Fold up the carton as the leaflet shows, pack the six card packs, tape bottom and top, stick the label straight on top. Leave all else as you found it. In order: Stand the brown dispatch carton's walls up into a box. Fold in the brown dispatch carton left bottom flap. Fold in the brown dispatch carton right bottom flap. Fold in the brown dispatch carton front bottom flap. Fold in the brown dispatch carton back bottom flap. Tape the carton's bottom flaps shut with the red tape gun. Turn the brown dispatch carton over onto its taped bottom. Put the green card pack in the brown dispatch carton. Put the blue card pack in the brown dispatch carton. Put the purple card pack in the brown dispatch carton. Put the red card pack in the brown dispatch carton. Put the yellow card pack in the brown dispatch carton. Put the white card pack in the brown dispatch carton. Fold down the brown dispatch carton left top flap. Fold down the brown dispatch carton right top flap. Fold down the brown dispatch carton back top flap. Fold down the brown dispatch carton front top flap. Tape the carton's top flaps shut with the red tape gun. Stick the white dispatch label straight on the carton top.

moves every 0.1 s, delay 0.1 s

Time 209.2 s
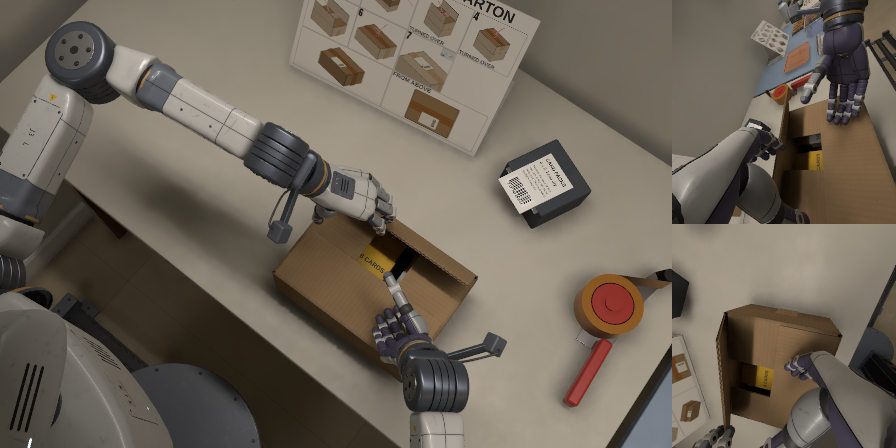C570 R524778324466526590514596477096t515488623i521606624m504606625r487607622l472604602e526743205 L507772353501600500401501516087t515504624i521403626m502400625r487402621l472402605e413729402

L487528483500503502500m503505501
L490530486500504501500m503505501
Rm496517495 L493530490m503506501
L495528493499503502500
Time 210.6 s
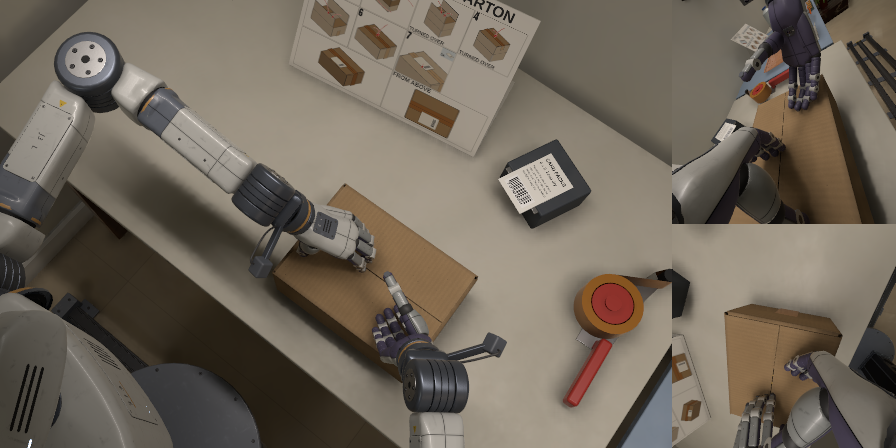C570 R524778324466526590514596477096t515488623i521606624m504606625r487607622l472604602e526743205 L501791345502600500403501524086t515504624i521403626m505404625r487402621l472402605e412738403

Lt499499501m500501501
hold
Rm496516495
Lm500500501
hold
Rm496515495
Lt500500499
hold
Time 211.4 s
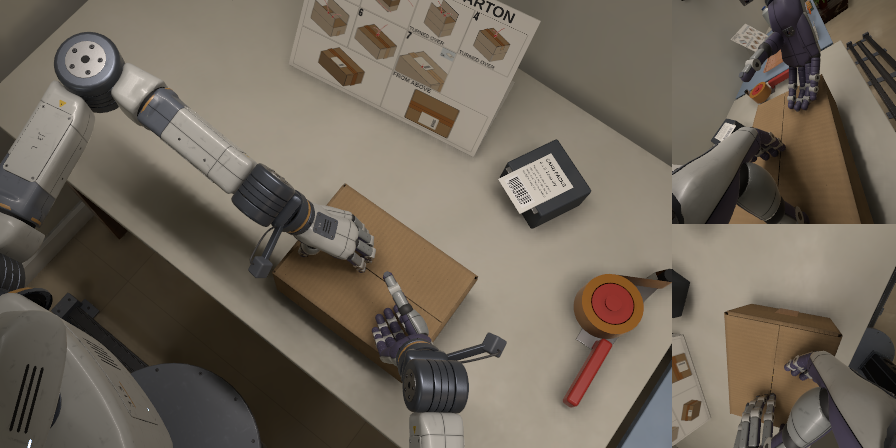C570 R524778324466526590514596478096t515488623i521606624m504607625r487607622l472604602e526743205 L501791345501600500403501524085t515503625i521403626m504404625r487402621l472402605e413738403

Lt500501499m500499501
L500507501
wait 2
Lm500499501
Lm500498501
Rm496514495
hold
Lt500501501
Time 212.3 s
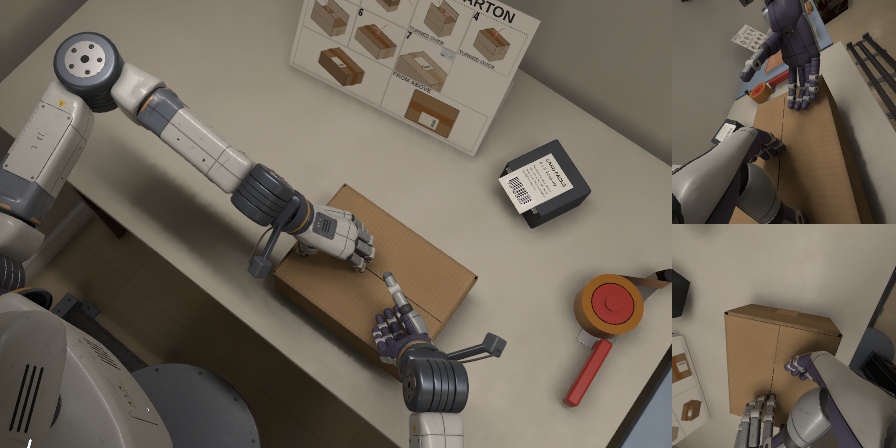C570 R524778324466526590514596478096t515488623i521606624m504606625r487607622l472604602e526743205 L501791345502600500403502524085t515504624i521403626m504403625r487402621l472402605e412738403

hold
Rm495515496 Lm500497500
hold
Lt500501499
Rt500502501i500499501m496511496r500499500l500499501
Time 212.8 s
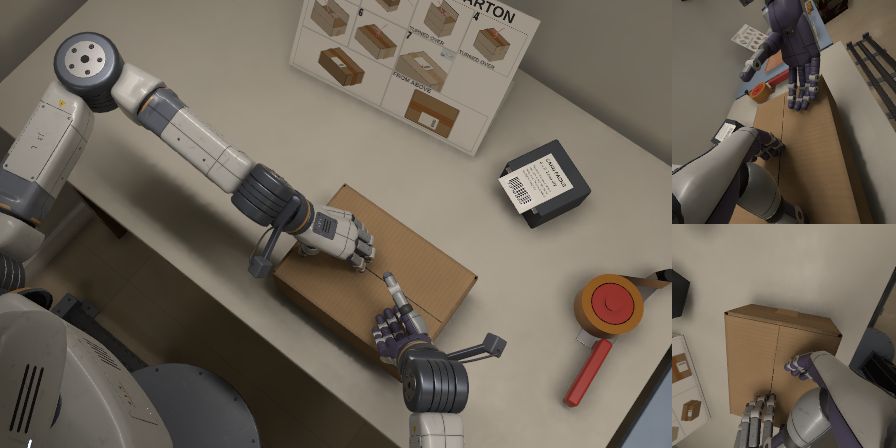C570 R524778324466526590514596478096t515488623i521606624m504607626r487607622l472604602e526743205 L501791345501600500403501524085t515503625i521403626m504403625r487402621l472402605e412738403

R508500490499500501500t500518501i500483501m499491499r500488500l500491505
R521489476498500499500t500517501i500484501m500489499e491494480
R539484474498501492500t500513500i500489500m501488500r500488500l500491504e492491483 Lm499497501
R551490482496501483500t500512500i500490500m501487501r500488500l500489503
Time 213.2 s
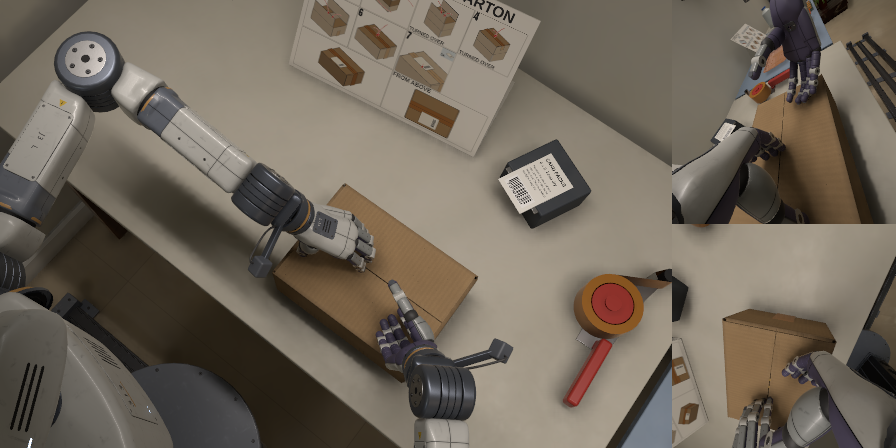C570 R527776320466528590515596476079t515502624i521591626m503600625r487597622l472597606e525742202 L501791345501600500403501524086t515504624i521403626m504403625r487402621l472402605e412738403

R557499491494500478500t500508500i500489500m500488500r500488500l500488502
R561502494493500476500t500507500i500496500m500488500r500490500l499497500 Lt501500500m500496501
R562505494493500476500t500503500i500497500m500495500r500495500l499501499
R560508494493501476500m500495500r500497500l500499499 Lt501500500
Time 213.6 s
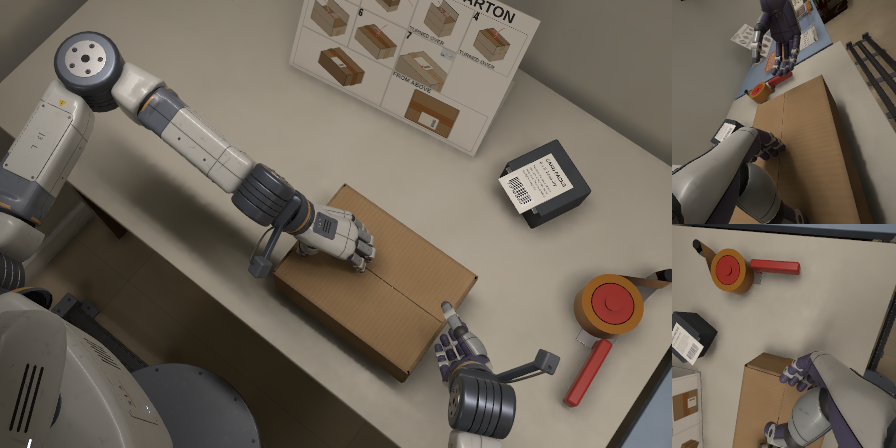C570 R550774313476543587541586469055t515512624i521581626m504584625r487583622l473583610e524740201 L501791345501600500403501524086t515504624i521403626m504403625r487402621l472402605e412738403

R559512495493501475500t501505500i500495500m500499500 Li500500499m500495500
R559515495493501474500t500501500i500499500
R557520495493501473500m500499500e504502510
R555524495492501473500
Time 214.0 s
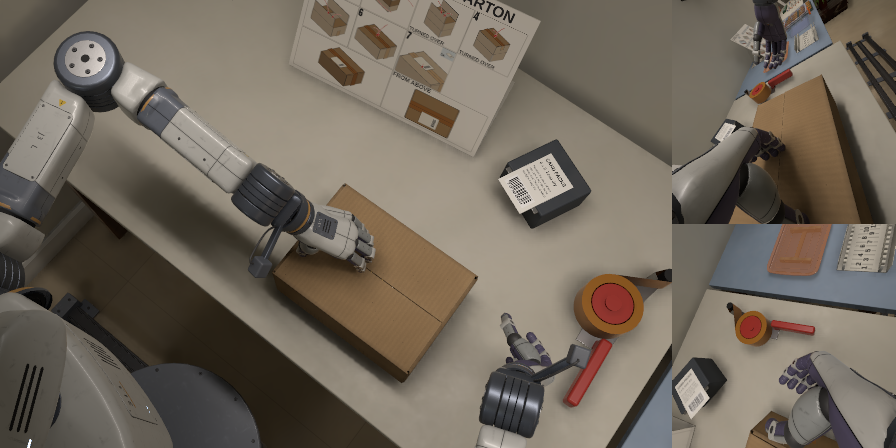C570 R575779309494558581567562460048t515516624i521578626m504581625r487580622l473582609e526740205 L501791345501600500403501524086t515504624i521403625m504403625r487402621l472402605e412738403

R554527495492501473500t500499500
R554529495493501473500 Lt501500500
R554530495493501473500
R553530495493500473500 Lm500495500
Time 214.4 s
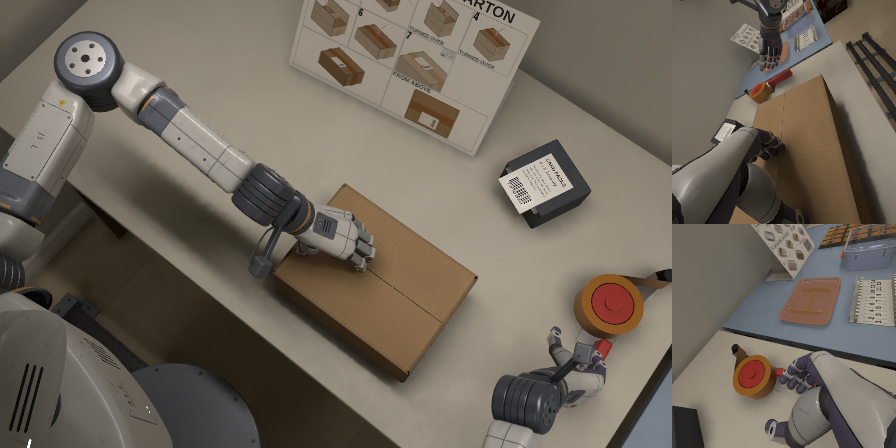C570 R599790306518565574585528455050t515515624i521579626m504580625r487580622l473582609e528744210 L501791345501600500403501524086t515504624i521403625m504403625r487402621l472402605e412738403

R539524497495500480500
R519513499498500490500
Li500500501m499494501
Lt501499501
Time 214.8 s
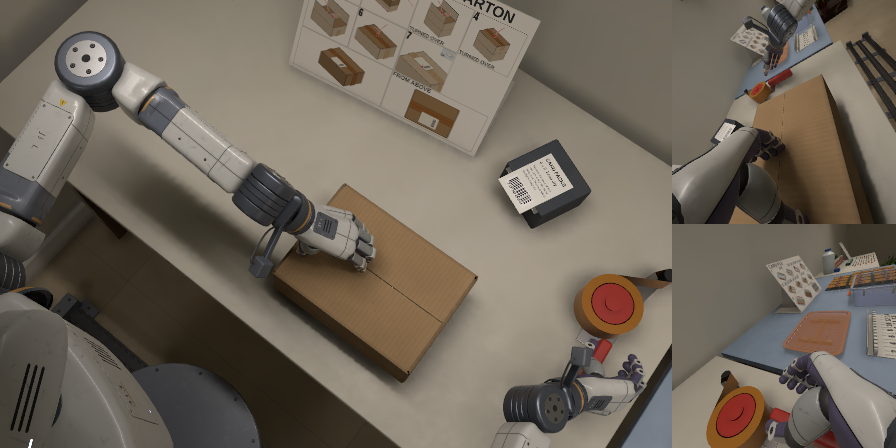C570 R615798303535563569589500454050t515515624i521579626m504580625r487580622l473582609e530750216 L501791345501600500403501524086t515504624i521403625m504403625r487402621l472402605e412737403

R501501501500501500500
R501502501
R502505502
R505515506500498500500
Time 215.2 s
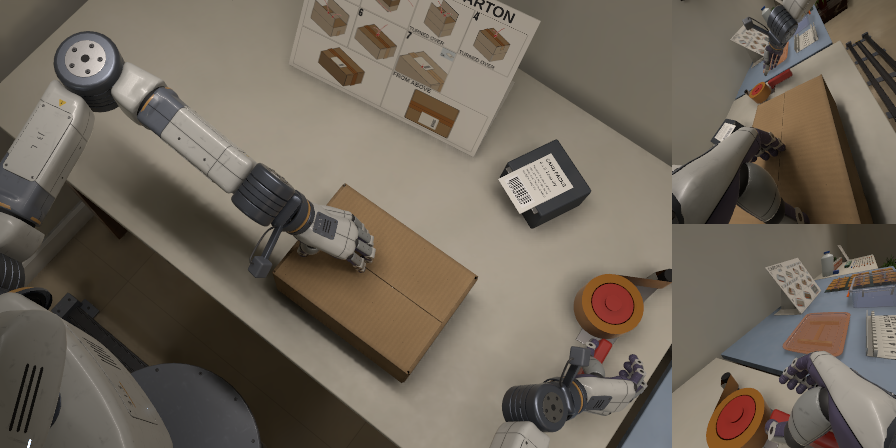C570 R615798303536563569588500453050t515515624i521579626m504580625r487580622l473582609e530750216 L501791345501600500403501524086t515504625i521403626m504403626r487402621l472402605e412738403

R508525509500496500500
R508530510500496500500 Lm500495500
R507529508500497500500
R504526505 Lt501500499
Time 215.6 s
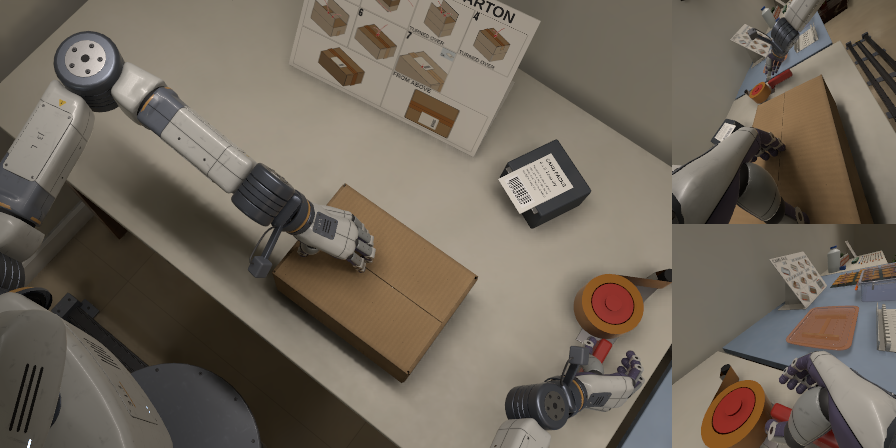C570 R618807306534563570590500457050t515515624i521579626m504580625r487580622l473582609e531754221 L501791345501600500403501524086t515504625i521403626m504402626r487402621l472402605e412738403

R502521502e501506509
R501512500e501502505
R501505501e500501502 Lm500495500
hold
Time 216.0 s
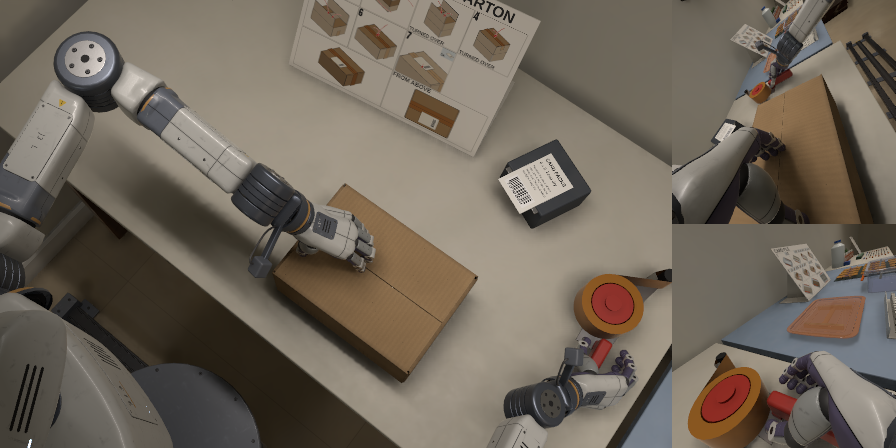C570 R618815307533563571591500458050t515515624i521579626m504580625r487580622l473582609e531757225 L501791345501600500403501524087t515504624i521403626m504402625r487402621l472402605e412738403

Rt500505500i500495500m500495500r500495500l500495500
R501501500
Ri500494500m500495500r500495500l499495500 Li500500499
Rt500504500i500494500m500495500r500495500l499495500 Lt501499501m499496500
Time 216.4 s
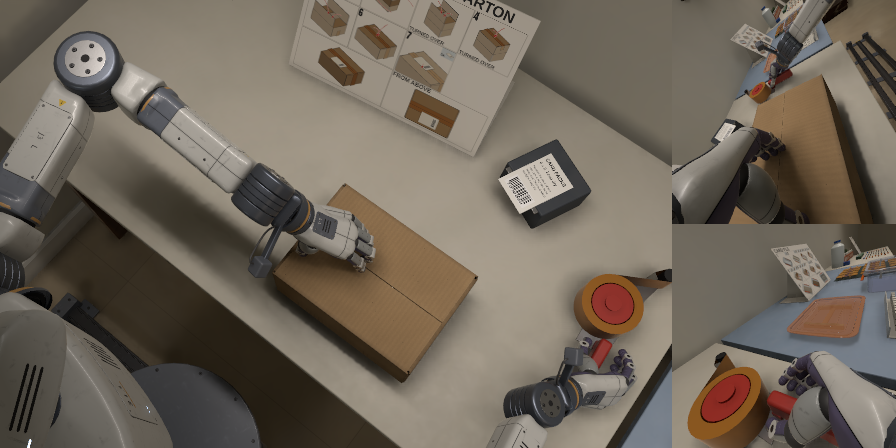C570 R618815307533563571591500458043t515518624i521576626m504576625r487576622l473578609e531757225 L501791345501600500403501524087t515504624i521403626m504402625r487402621l472402605e412738403

Rt500504500i500494500m500495500r500495500l500495500
Rt500504500i500494500m500495500r500495500l500495500
Rt500504500i500494500m500495500r500495500l500495500 Lm500496500
Rt500504500i500494500m500495500r500495500l500495500
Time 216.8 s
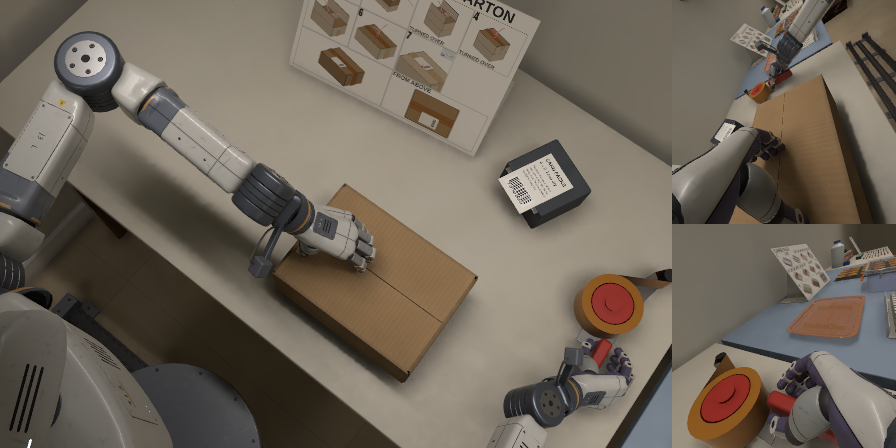C570 R618815307533563571591500458032t515522624i521569626m504570625r487570622l473572609e531757225 L501791345501600500403501524086t515504624i521403625m504402625r487402621l472402605e412738403

Rt500504500i500494500m500495500r500495500l500495500
Rt500505500i500494500m500495500r500495500l500495500
Rt500499500i500494500m500495500r500495500l500495500 Li500500501m500497501
Rt500499500i500499500m500495500r500495500l500495500
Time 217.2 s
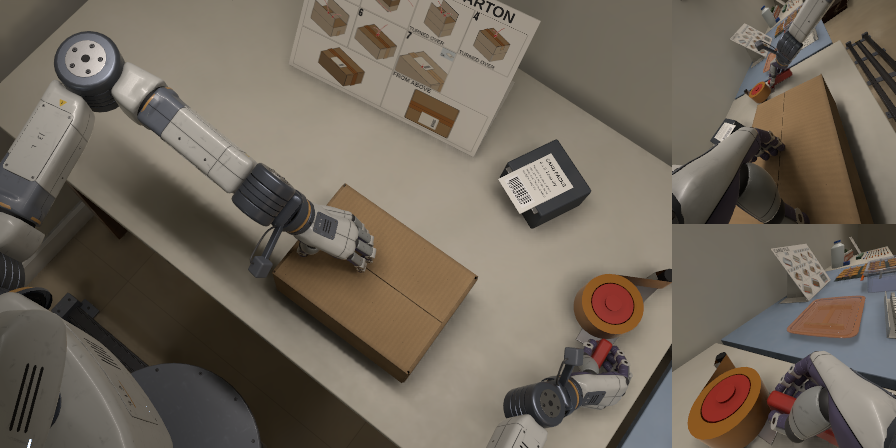C570 R618815307533563571591500458022t515526625i521562626m504564625r487564622l472566609e531757225 L501791345501600500403501524086t515504625i521403625m504402625r487402621l472402605e412738403

Ri500499499m500495500r500495500l500495500
Rm500494500r500495500l500495500
Rt500503499i500496499m500499499r500494500l500494500
Rt501517496i499490497m500497498
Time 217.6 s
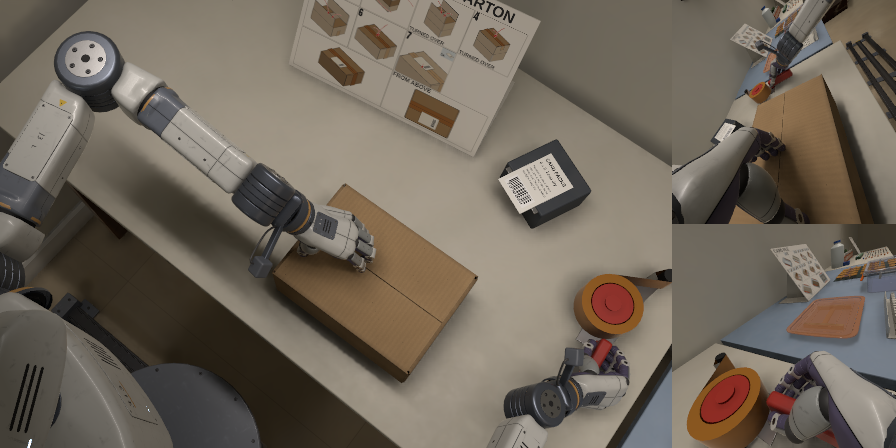C570 R618815307533563571591500458021t515524625i521561626m504558626r487558622l472559609e531757225 L501791345501600500403501524087t515504625i521403626m504402625r487402621l472402605e412738403

Rt502528491i499485495m501495497 Lt501499500
Rt503535487i499482493m501492496r501495498
Rt503533487r501494497
Rt503533487i499481492m500491496l500499500
hold
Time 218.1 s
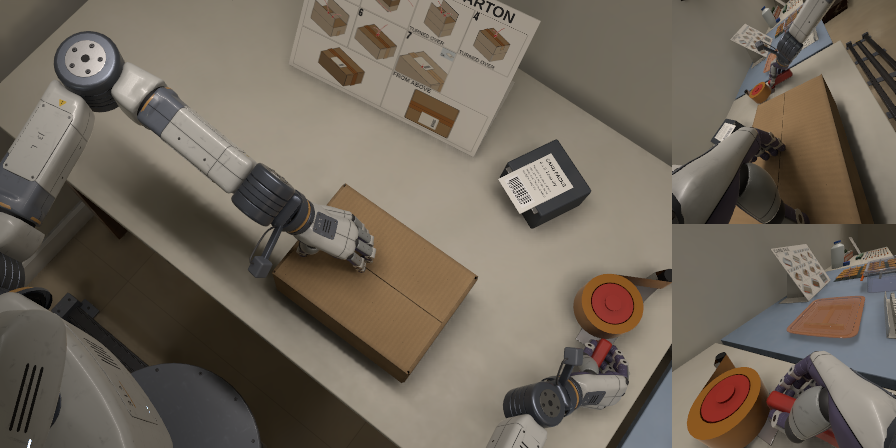C570 R618815307533563570591499458017t516527624i521559626m504558625r487555622l472555609e531757225 L501791345501600500403501524087t515504624i521403626m504402625r487402621l472402605e412738403

Lm500497501
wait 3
R502502501
hold
Lm499498500
hold
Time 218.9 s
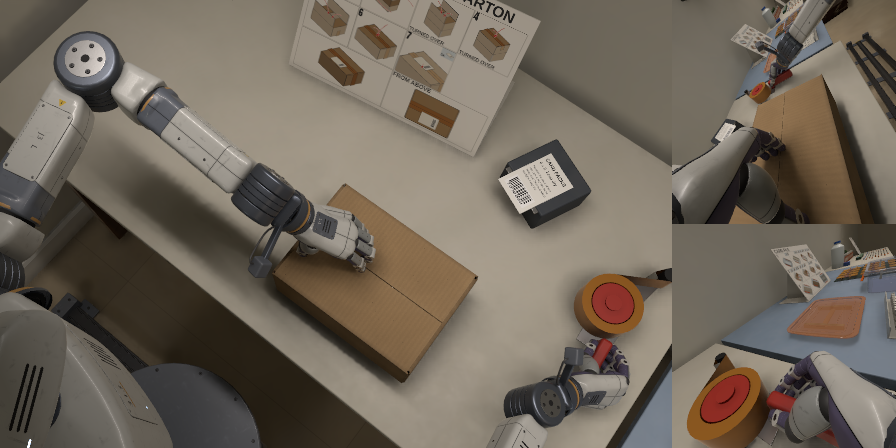C570 R619815307533563571591499458016t516527624i521559626m504558625r487555622l472554609e531758225 L501791345501600500403501524087t515504624i521403626m504402625r487402621l472402605e412738403

hold
R501493501 Lt501498500
R500481500500500501500
R498462500502504504500
R495448500505509509500
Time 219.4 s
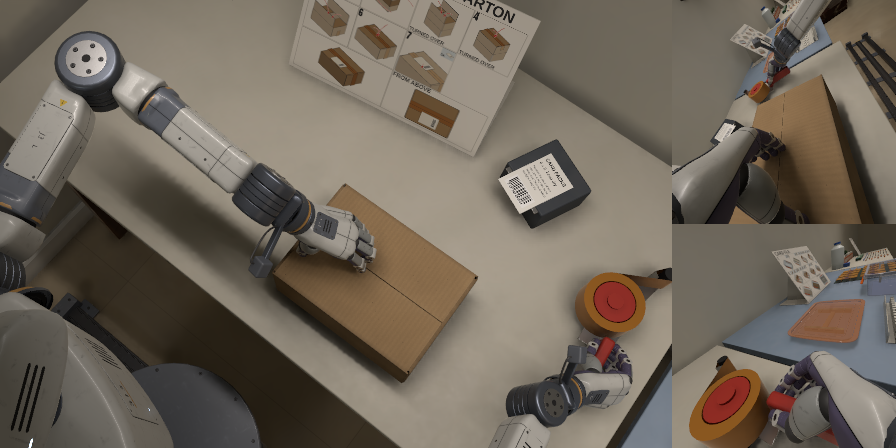C570 R619812307533563570591500458017t515527624i521559626m504558625r487555622l472554609e531756224 L501791345501600500403501524087t515505624i521403626m504403625r487402621l472402605e412738403

R491443500510515515500 Lt501497501i500500499m500497501
R488447499513521520500
R485452498515525523500 Lt501497501
R484454499515526524500
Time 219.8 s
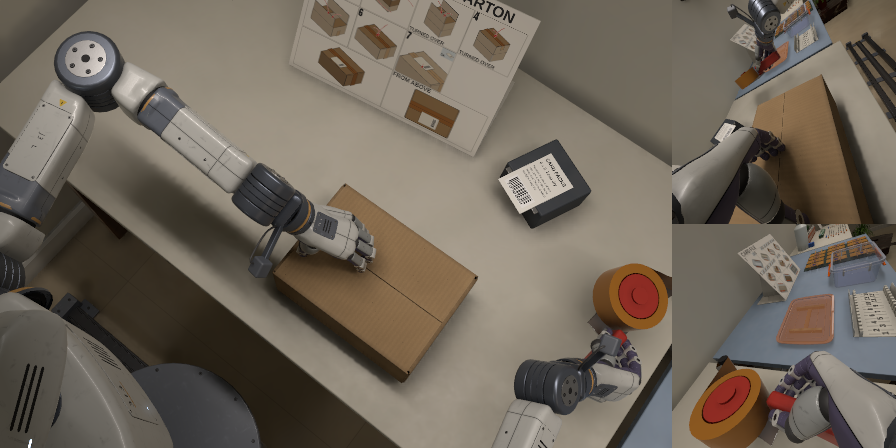C570 R614788307536561570574527439016t516527624i521559626m503558625r487555622l472554609e531746221 L501791345501600500403501524087t515504624i521403625m504402625r487402621l472402605e412738403

R482456499515525524500e501479508
R481459499515525524500t502533487i499480492e500479508
R481463498515525524500 Lt501497501
R481465498515526524500
